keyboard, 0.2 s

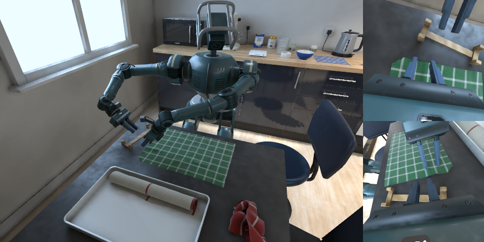R -252 617 885, 75 58 -31, -38 0 -92, 20. L -183 650 818, -55 81 21, 37 1 93, 32. Base. Camera 705, 0 54 84, 100 0 0

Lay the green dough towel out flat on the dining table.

L> f9 w2
